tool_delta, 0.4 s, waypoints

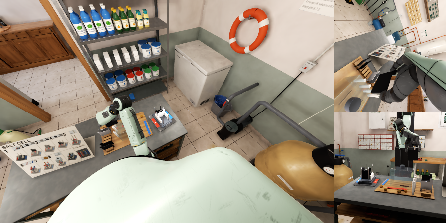R -384 645 376, -26 89 38, -87 -4 -50, 50, tips 20 10 149, 20 104 150, 8 54 76, -13 52 68. Base. Camera 940, 0 82 58, 100 0 0

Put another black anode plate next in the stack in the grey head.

R519335509506489492485t501511500i501489500m500500500r500500500 B500500500
